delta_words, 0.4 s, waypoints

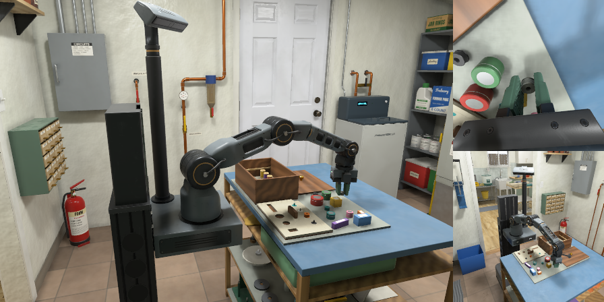R 483 508 1203, 0 100 -1, 100 0 -8, 20. Base. Camera 561, 0 26 96, 100 1 0

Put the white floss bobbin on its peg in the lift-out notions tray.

R left 58 up 23 near 34 tipaway 0 close 19 B500500500
